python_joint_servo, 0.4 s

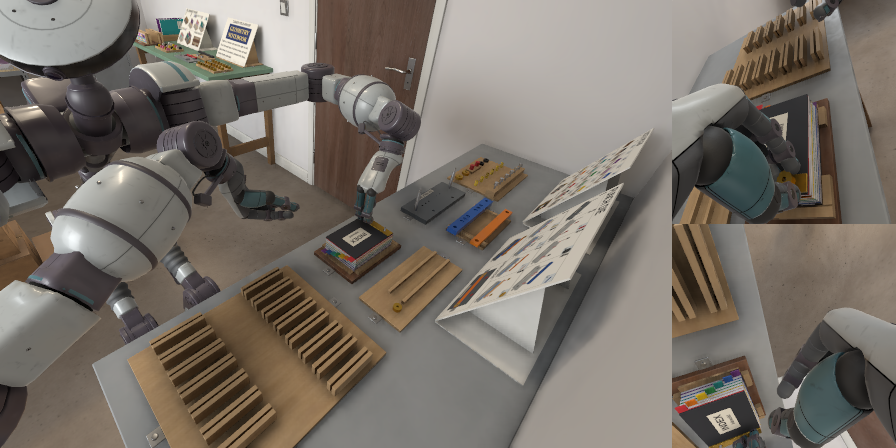R joints 117 20 -74 135 -111 73 81, 496 216 143, 59 74 -33, -56 7 -83, 4, tips 21 41 153, 24 76 154, 9 54 93. L joints 139 87 -100 112 120 -68 -55, 589 421 74, 1 0 -100, -28 96 0, 8, tips 22 -42 153, 34 -70 154, 9 -71 154. Torso joints 274. Base. Camera 948 -196 584, -47 63 -62, 77 64 6
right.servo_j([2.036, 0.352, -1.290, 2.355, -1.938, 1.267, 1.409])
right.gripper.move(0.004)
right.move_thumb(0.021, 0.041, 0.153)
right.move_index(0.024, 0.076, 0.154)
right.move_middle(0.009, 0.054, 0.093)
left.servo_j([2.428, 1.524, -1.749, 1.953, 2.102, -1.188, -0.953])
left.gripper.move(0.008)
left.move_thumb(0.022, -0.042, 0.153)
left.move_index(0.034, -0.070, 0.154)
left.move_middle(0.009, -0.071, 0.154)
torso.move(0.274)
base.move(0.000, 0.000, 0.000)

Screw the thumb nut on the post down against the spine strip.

right.servo_j([2.035, 0.353, -1.292, 2.356, -1.939, 1.266, 1.409])
left.servo_j([2.466, 1.302, -1.834, 1.764, 2.272, -1.634, -1.694])
left.gripper.move(0.000)
left.move_thumb(0.023, -0.053, 0.150)
left.move_index(0.033, -0.065, 0.153)
left.move_middle(0.009, -0.066, 0.152)
torso.move(0.275)
